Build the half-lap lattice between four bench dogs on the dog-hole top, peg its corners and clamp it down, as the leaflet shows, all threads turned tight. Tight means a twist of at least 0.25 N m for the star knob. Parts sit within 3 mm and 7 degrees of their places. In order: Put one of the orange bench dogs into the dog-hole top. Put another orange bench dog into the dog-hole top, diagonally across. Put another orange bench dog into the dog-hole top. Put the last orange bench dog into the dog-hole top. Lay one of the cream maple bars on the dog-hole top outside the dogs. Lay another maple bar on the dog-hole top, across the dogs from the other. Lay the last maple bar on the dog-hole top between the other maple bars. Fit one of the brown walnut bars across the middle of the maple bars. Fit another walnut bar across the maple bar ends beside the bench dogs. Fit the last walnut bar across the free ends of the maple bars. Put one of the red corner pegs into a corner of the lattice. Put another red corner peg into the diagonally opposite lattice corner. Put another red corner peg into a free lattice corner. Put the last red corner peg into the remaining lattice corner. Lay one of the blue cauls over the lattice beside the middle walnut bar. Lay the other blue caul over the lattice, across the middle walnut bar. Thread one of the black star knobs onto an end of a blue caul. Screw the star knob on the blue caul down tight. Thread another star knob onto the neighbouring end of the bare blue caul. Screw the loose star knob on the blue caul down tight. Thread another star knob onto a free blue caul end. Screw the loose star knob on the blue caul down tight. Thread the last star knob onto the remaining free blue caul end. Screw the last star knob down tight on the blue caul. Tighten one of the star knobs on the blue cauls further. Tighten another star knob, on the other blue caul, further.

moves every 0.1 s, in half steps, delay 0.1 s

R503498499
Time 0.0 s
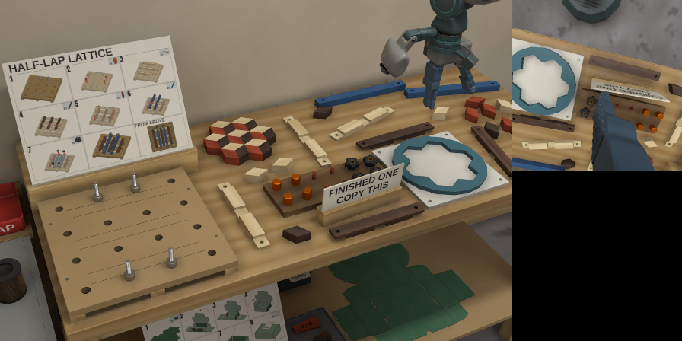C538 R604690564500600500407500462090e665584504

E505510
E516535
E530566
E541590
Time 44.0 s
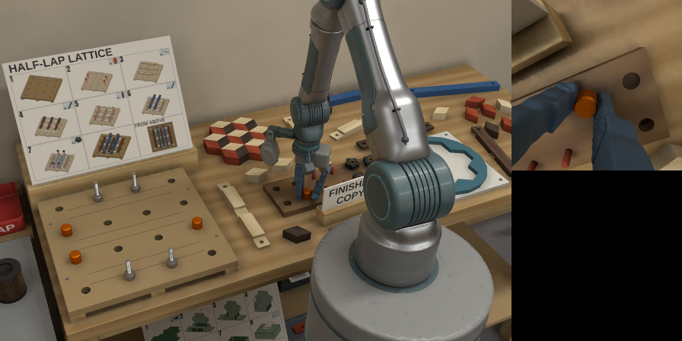C538 R536763571500600500403500524024e547609542

R501484498
R500470498
R498450499
R488436495500498500500
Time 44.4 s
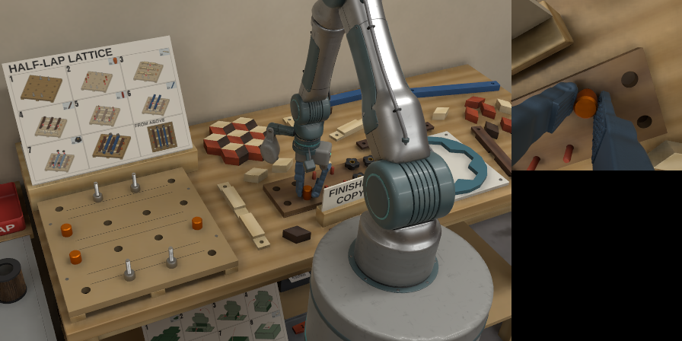C538 R536760571500600500403500524024e548607540

R456434488500488500500
R418444483500478500500
R389462477500472500500
R376478474498468502500
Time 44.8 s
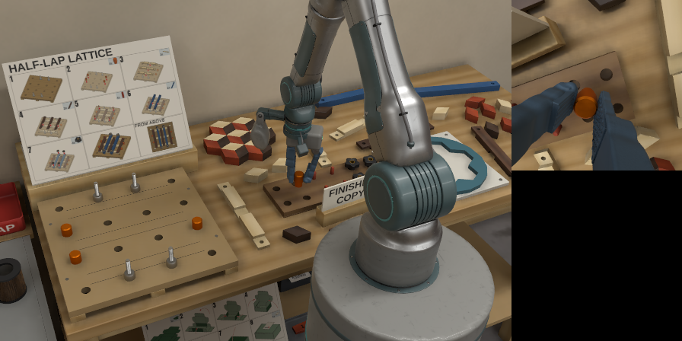C538 R527748569500600500401500516024e545599530

R370488472498466504500
R371494472498466504500
R371498472498466504500
R370500473500466504500
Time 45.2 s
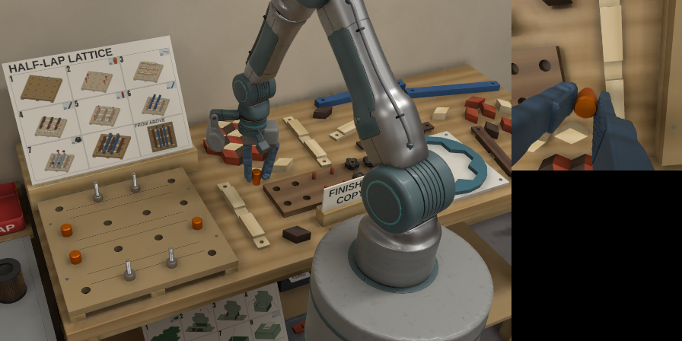C538 R499745563500600499400500492024e532600524

R371504473499466504500
R375510473499468504500
R391520476499472504500
R412528480501476504500
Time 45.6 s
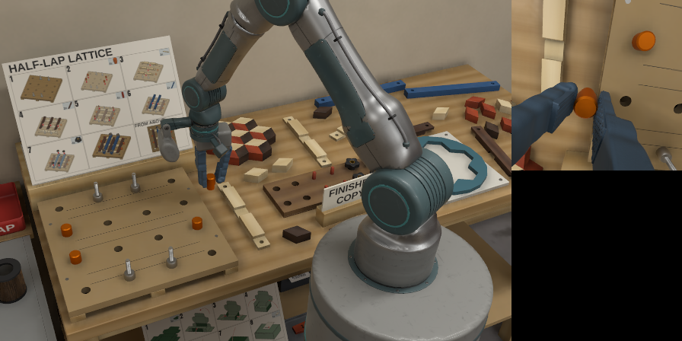C538 R472746557499600499405499468024e518607520

R446530489500486504500
R477528496499494502500
R498516499499498502500
hold
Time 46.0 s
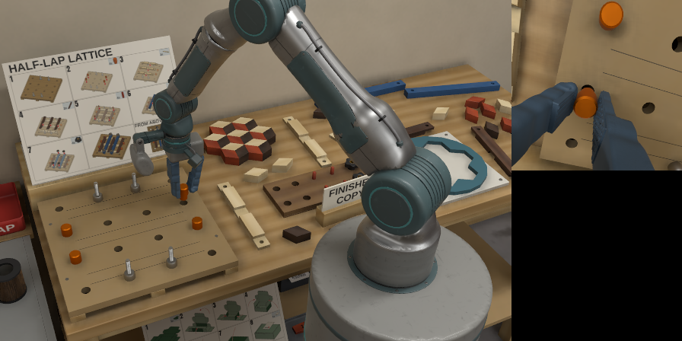C538 R458752555498600498410498457024e509615520

R503496499
hold
hold
hold
hold
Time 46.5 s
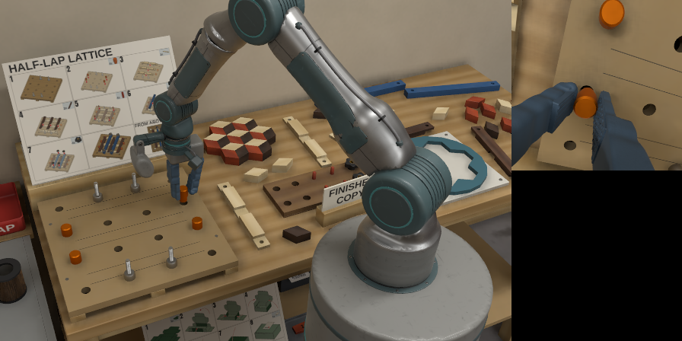C538 R458753555498600498410497456024e509615520

R504498500
hold
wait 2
R502498501
R504502502498500499500
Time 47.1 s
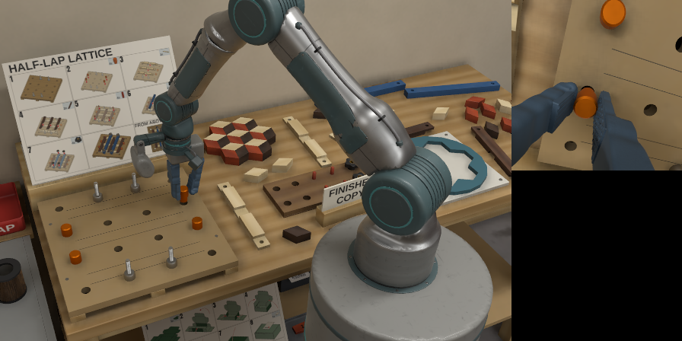C538 R458753555498600498410497456024e509615520

R504504500497500496500
R503506499
R501506498
R503506499
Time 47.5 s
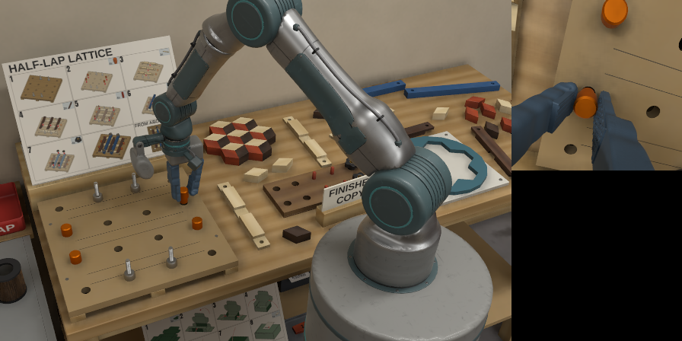C538 R458755555499600497410498457024e508617521

R503506499
R503508499
R503508499
R503506499
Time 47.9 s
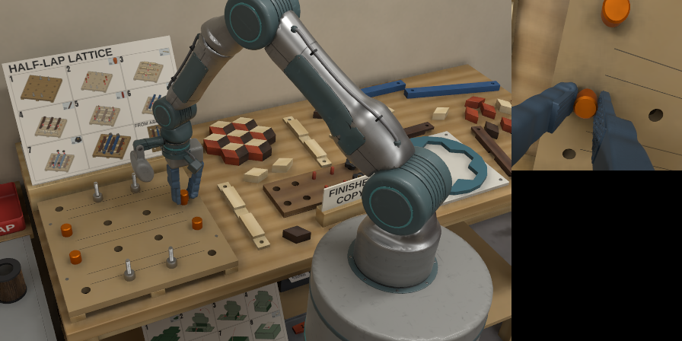C538 R458757555499600497410498456024e507618521

R503506499
R503506499
R503504499
hold
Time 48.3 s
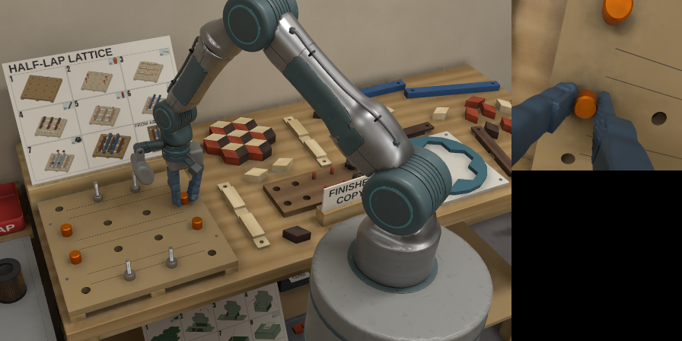C538 R458759555499600497410498456024e506619522

hold
hold
R503498499500500500510
hold
hold
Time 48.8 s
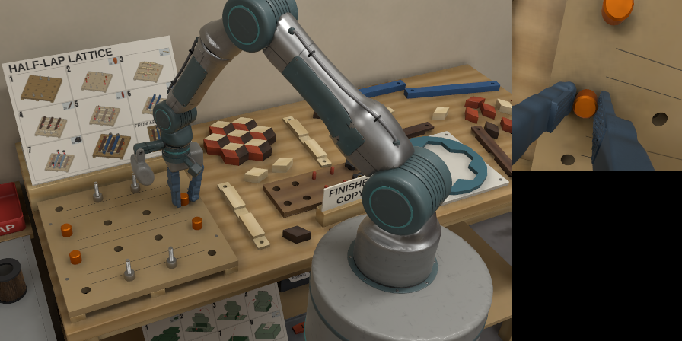C538 R458759555499600497410498456032e506620522

hold
hold
R499496497
hold
hold
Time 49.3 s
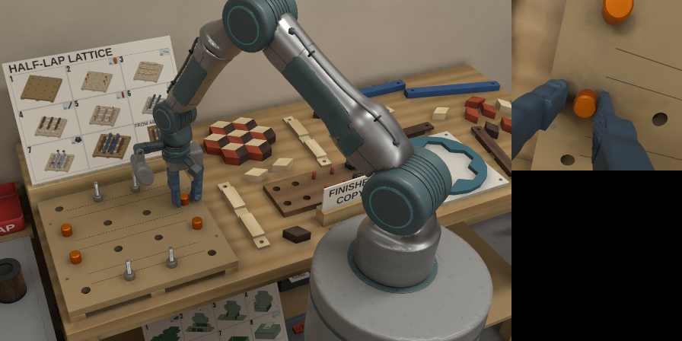C538 R458759555499600497410498457034e506620522

hold
R503486499
R503472499
R504454500
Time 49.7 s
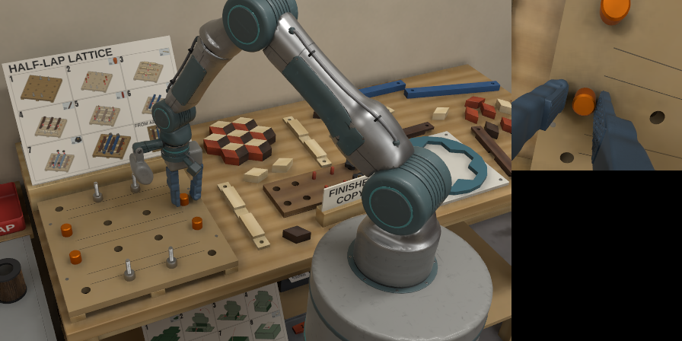C538 R458758555499600497410498457034e506619522

R510444507
R536448531
R563458557500502500505
R582472578
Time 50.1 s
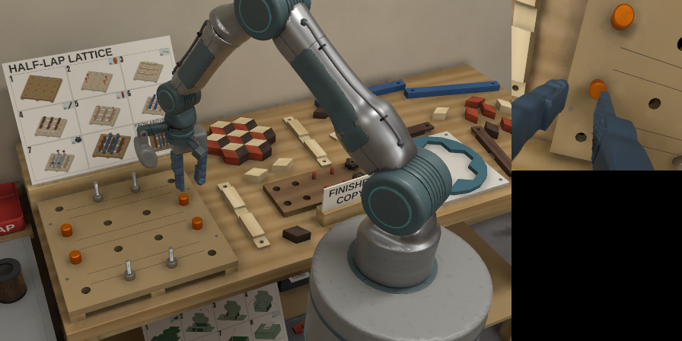C538 R463748559499600497410498457034e511613521

R588482584
R592492586503500499500
R594496587
R594498587503502499500
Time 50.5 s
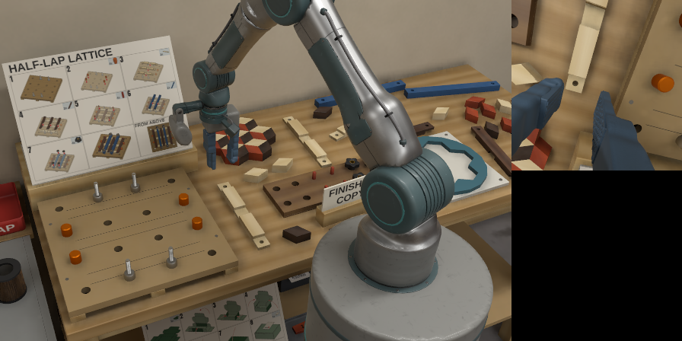C538 R481745578499600498410498457039e523610529

R593498589
R593498588
R594498588
R594498588503502499500
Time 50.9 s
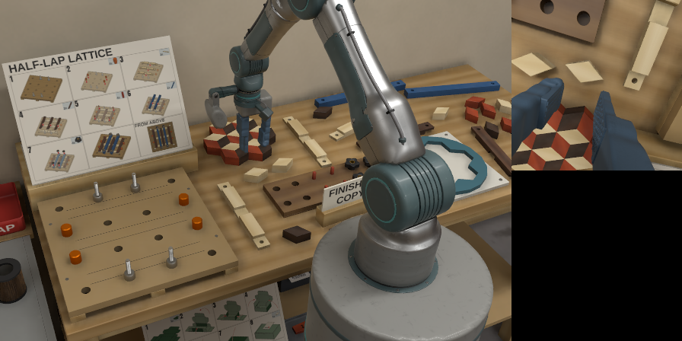C538 R501745597498600498409498458039e534612539

R592498587
R592500587503502497500
R593506586
R589516584
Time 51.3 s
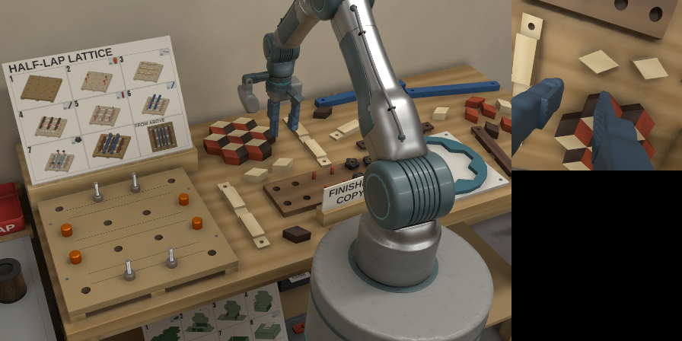C538 R521745616499600499409499459039e544617548

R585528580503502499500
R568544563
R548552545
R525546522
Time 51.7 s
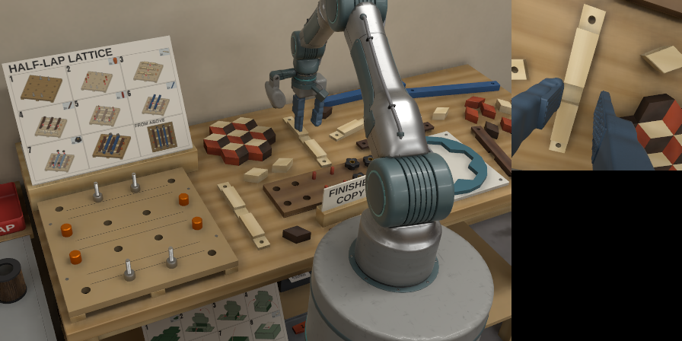C538 R537753632499600499408499460039e554628559

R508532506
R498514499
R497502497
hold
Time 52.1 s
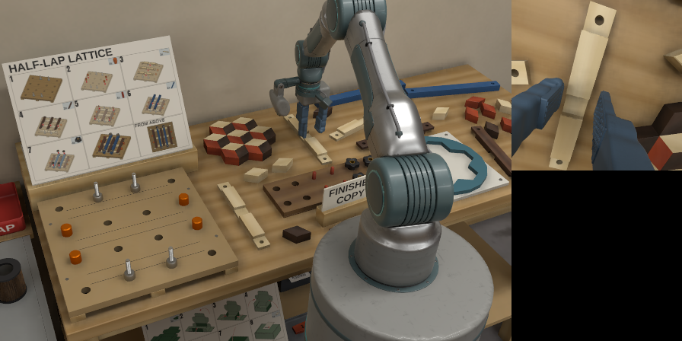C538 R539759635499600500408499460039e555634562

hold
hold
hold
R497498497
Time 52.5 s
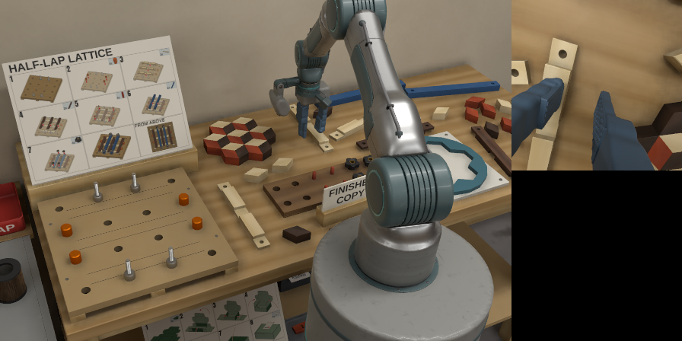C538 R539759635500600500408500460039e555634562

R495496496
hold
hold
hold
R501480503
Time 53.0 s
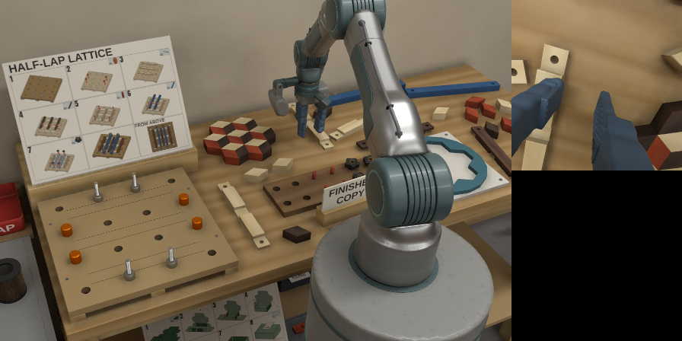C538 R539759634500600500408500460039e555634562

R503462512
R508456545
R512468577
R513500589500498500500
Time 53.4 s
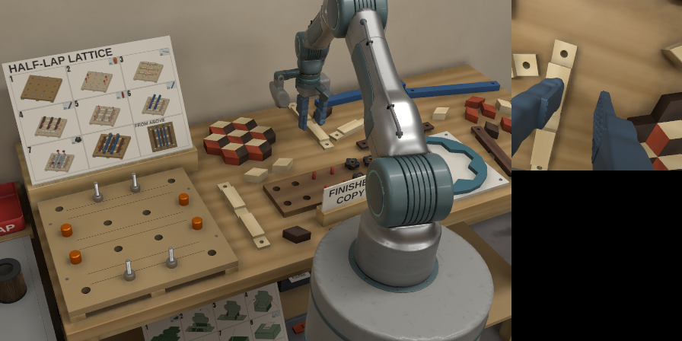C538 R540753639499600500408500460039e555634562

R511528575
R507536543
R503528517
R500514500503500499500
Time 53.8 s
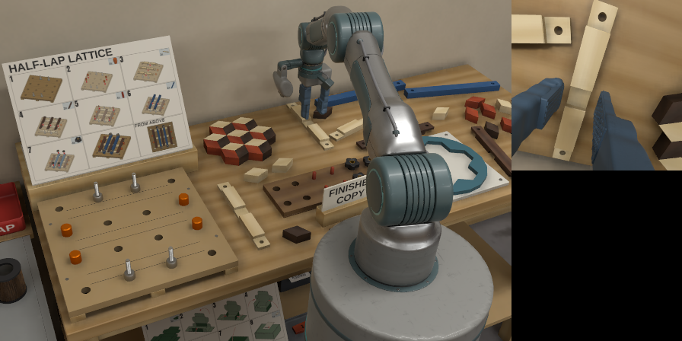C538 R542757655499600499409499459039e557652569

hold
hold
R499498497
R499500497
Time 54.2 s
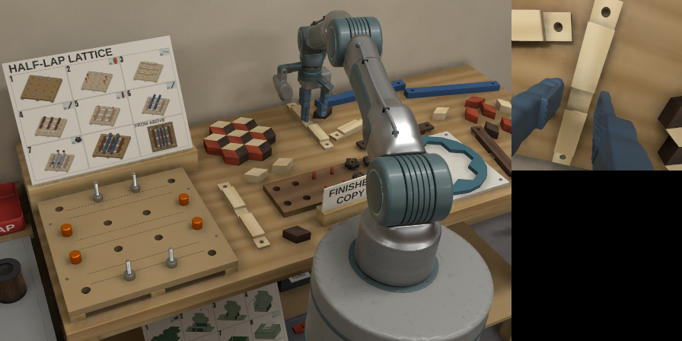C538 R542759655500600500409500459039e557654570

R499512497
R499524497
R499532497
R501532498
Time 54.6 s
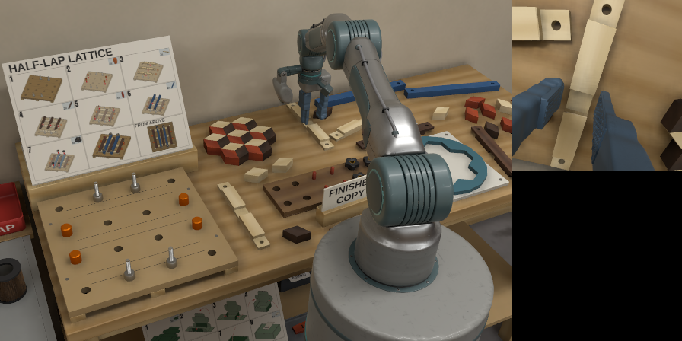C538 R542762656500600500409500459039e557656570

R503526497
R505516498500500500500
hold
hold
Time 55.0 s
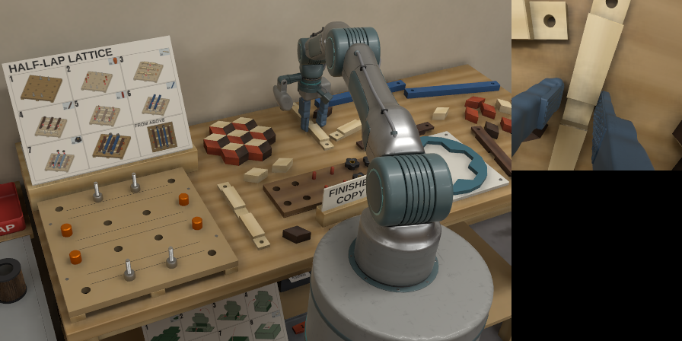C538 R543768656500600500409500459039e557661571

R499496497
R499498497500500500461
hold
hold
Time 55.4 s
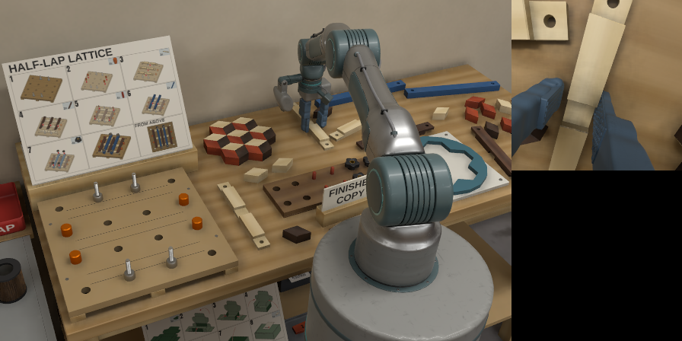C538 R543768656500600500409500459039e557662571

hold
hold
hold
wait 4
R500494496
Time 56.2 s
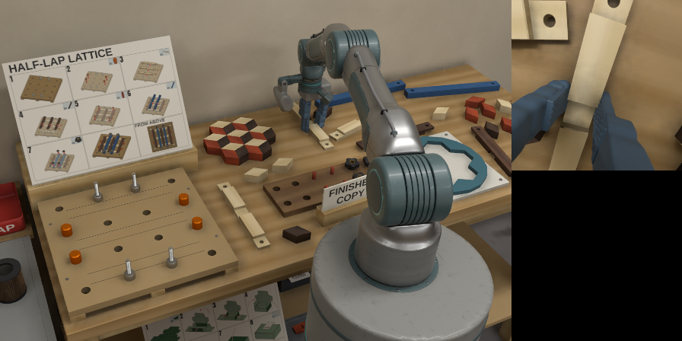C538 R543769656500600500409500459031e557662571

hold
hold
hold
R500484496
R500466496
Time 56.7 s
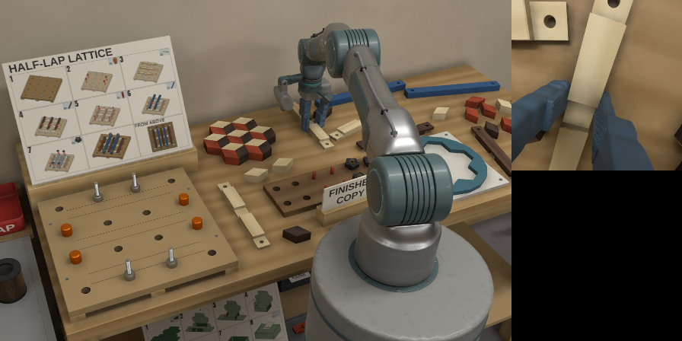C538 R543768656500600500409500459031e557662571

R500440496
R495418491501498498500
R484398473500492500500
R470392446500486500500
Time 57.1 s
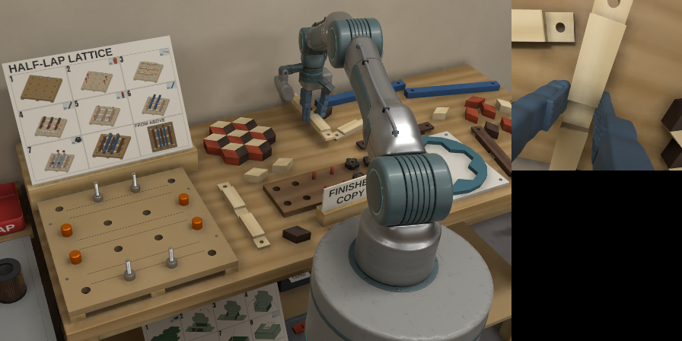C538 R543760656500600500409500459031e557653569

R453410417500478500500
R438436398498470499500
R431464388498466499500
R431480384498466499500
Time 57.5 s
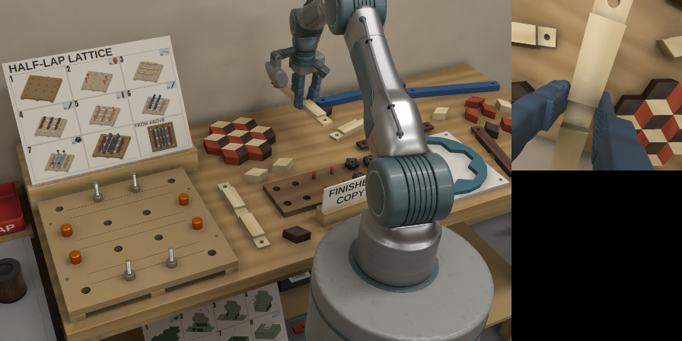C538 R533739640500600501417500445031e553628558

R430492381497466500500
R429496380497464500500
R430498380497464500500
R430498381498466501500
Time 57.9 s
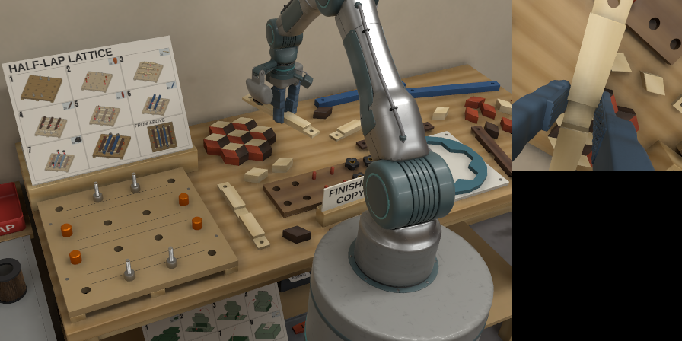C538 R520737618500600501431500427031e545613545

R429496381498466501500
R429496381500464500500
R429498382500464500500
R431500383498466501500
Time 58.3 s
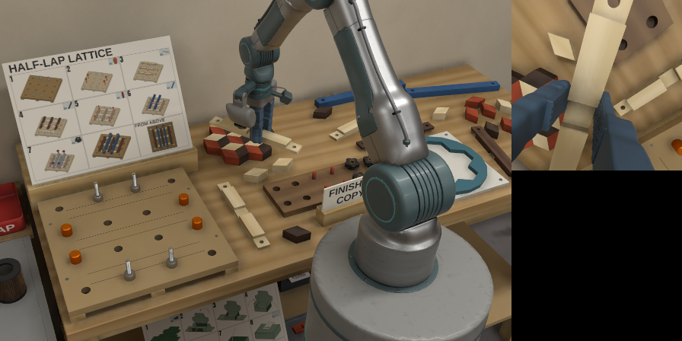C538 R504737590500600501455501410031e538604532

R430498384498466501500
R430498382498466501500
R430498380498466501500
R431498382498464500500
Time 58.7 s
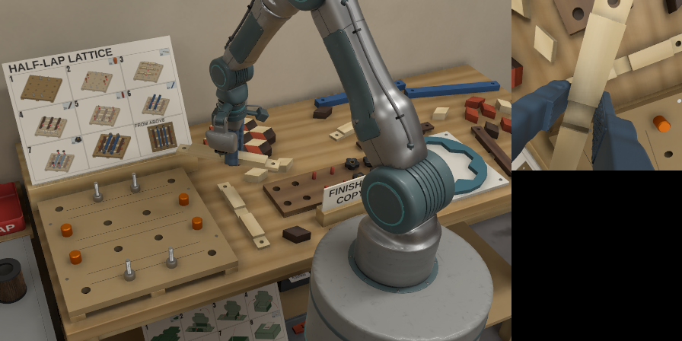C538 R489737565501600501480501402031e530599519

R431498382498464500500
R430498383498466502500
R430498382498466502500
R431498384498466502500
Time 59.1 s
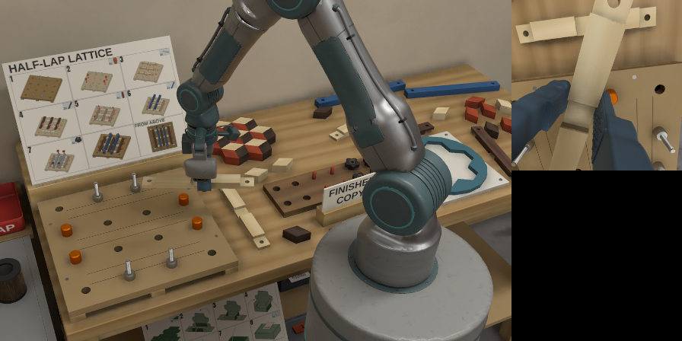C538 R474737540501600501506501400031e522597507

R430500383498464502500
R433506383498466502500
R437518395498470501500
R447532411497474501500
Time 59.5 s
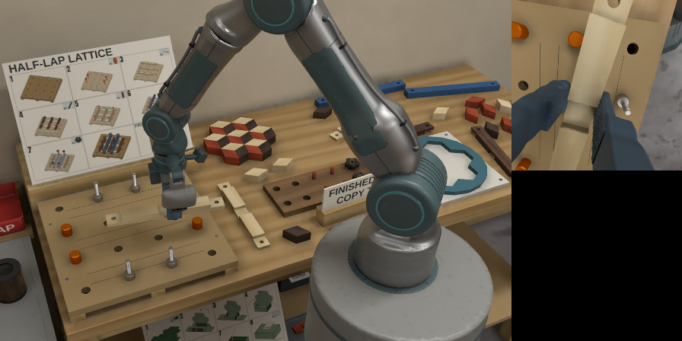C538 R459738515500600501531501405031e514598494

R466552444497482501500
R486564476
R496556494
R501536498
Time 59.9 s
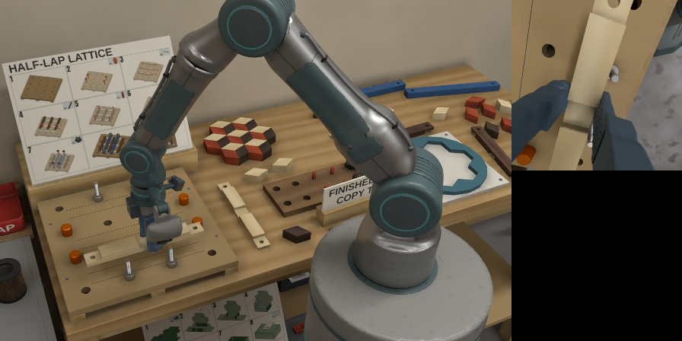C538 R451748502501600500544500410031e504605489

R503516499
R503504499
hold
hold
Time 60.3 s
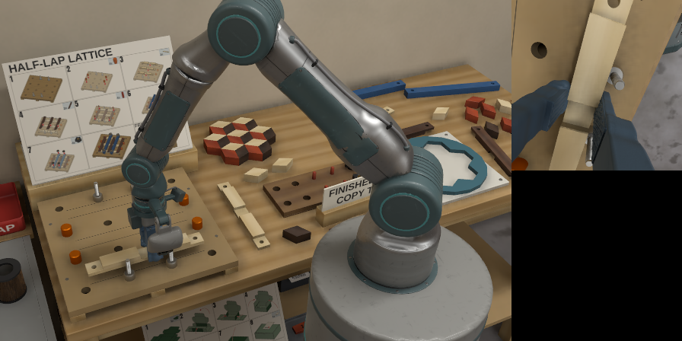C538 R451753502500600500543500410031e501608490

hold
hold
R504498500
R505498503
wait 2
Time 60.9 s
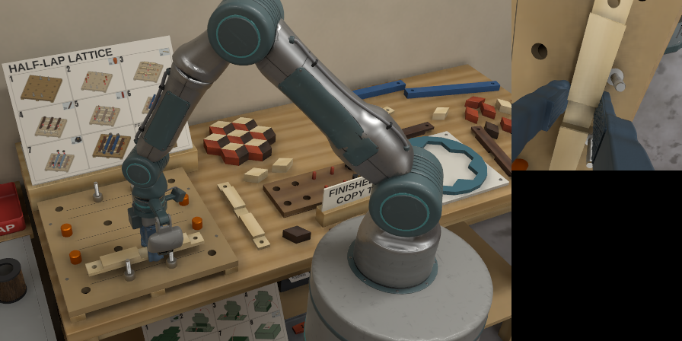C538 R451754502500600500543500410031e501609490

hold
R503498499
R502500501
R502504501
R502506501
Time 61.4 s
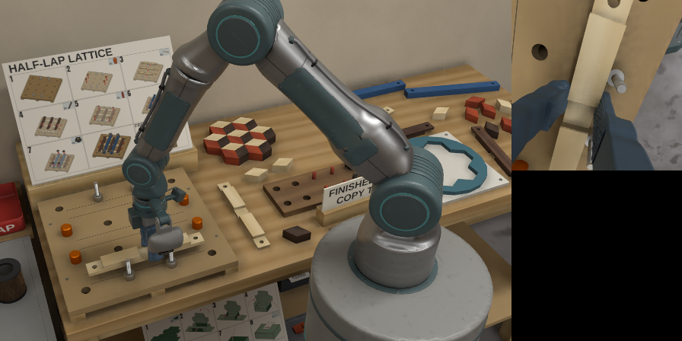C538 R451754502500600500543500410031e500609490

R503506499
R503506499
R504506497
R504506497
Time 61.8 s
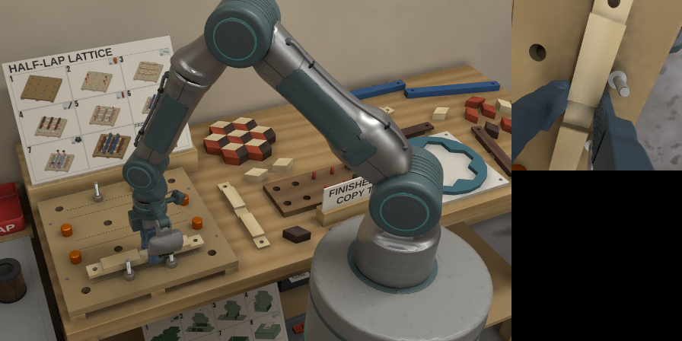C538 R451756502500600500543500410031e499610491

R503506499
R503506499
R503506499
R503506499
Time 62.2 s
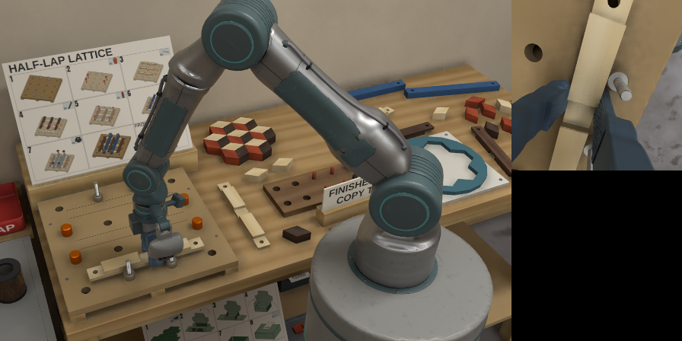C538 R451758502500600500543500410031e498611491

R503504499
hold
R503498499
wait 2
R503496499502500501510
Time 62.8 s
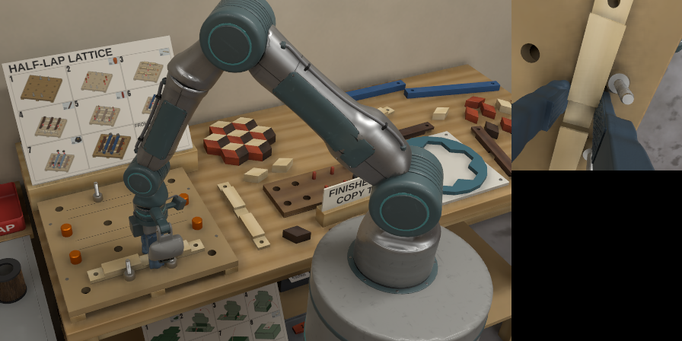C538 R451760502500600500543500410031e497612491

R503496499502500501508
hold
hold
R503498499
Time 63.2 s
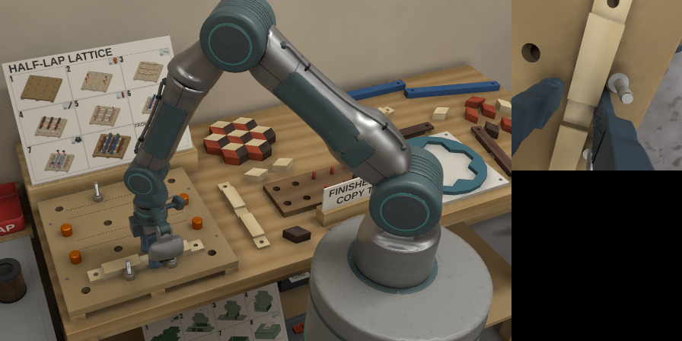C538 R451759502500600501543501410039e497612491

R504498497
R504498495
hold
hold
hold
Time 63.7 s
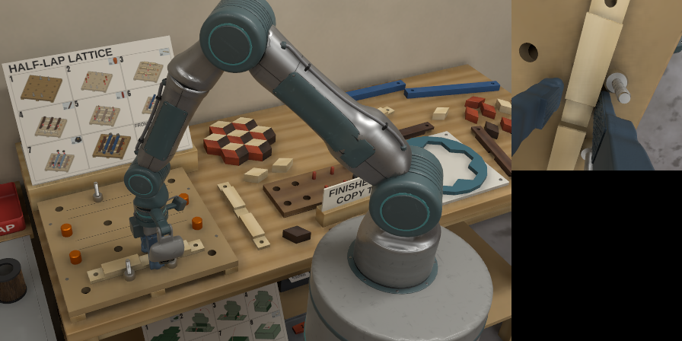C538 R451760502500600501543501410039e497612491

R503484499
R503468499
R503444499
R504428502
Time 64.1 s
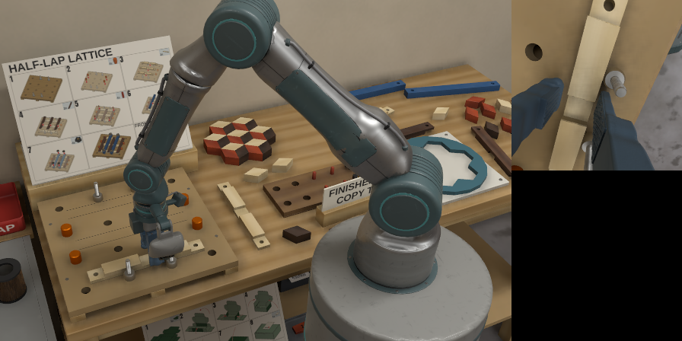C538 R452755502500600501543501410039e499610490

R511422510
R522430524498498499500
R547446554498496499500
R574466581501496498500
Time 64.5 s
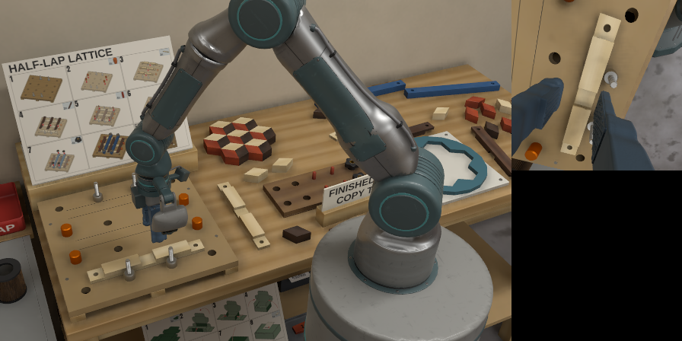C538 R454740506499600500544500410039e509601490

R588480598501496498500
R591490600500494500500
R591496602
R591498601503496499500
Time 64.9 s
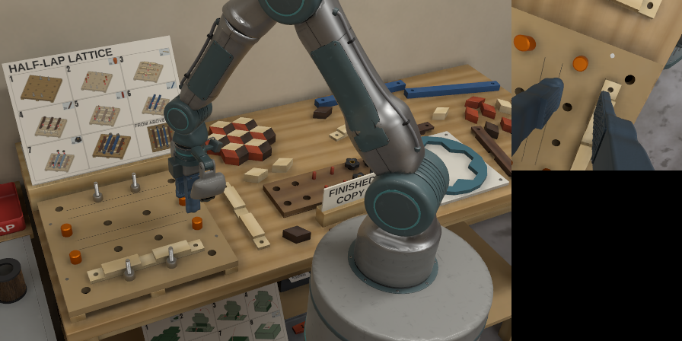C538 R470737524500600499547500412039e520595499

R591500602503494499500
R590500602501494498500
R593498604501496498500
R593498603503496499500
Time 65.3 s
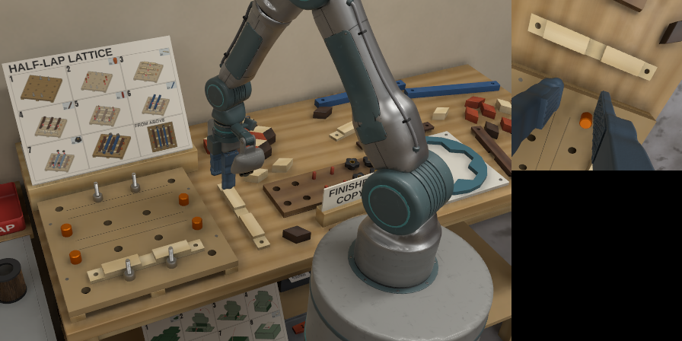C538 R489737546499600499550500414039e530594511

R593498602504494498500
R591500602502494497500
R589500603501496498500
R591500603503496499500
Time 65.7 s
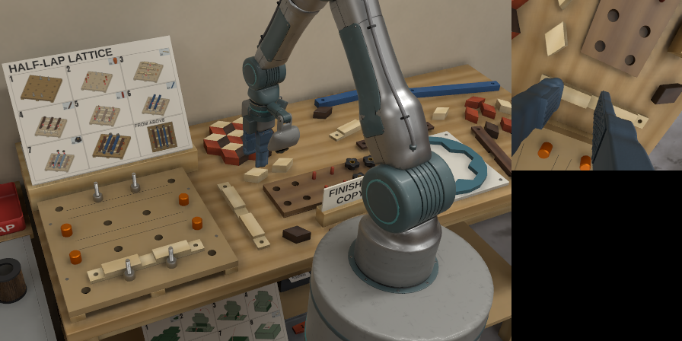C538 R510737570499600499554500416039e540595522

R593498603503494499500
R590498603501494498500
R590500602502496497500
R590500601502496497500
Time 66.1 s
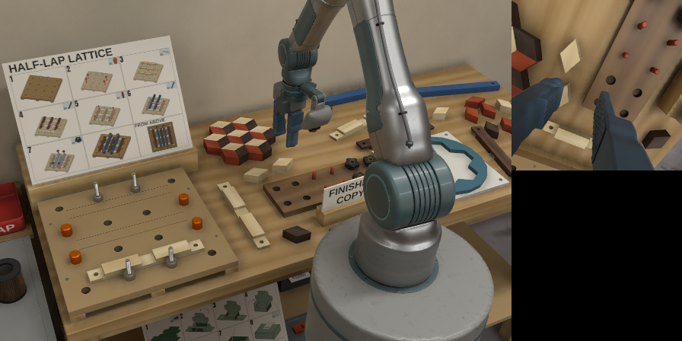C538 R529737593499600499557500418039e550600533

R590500602501494498500
R589498603
R589500602503496500500
R589500601503494500500
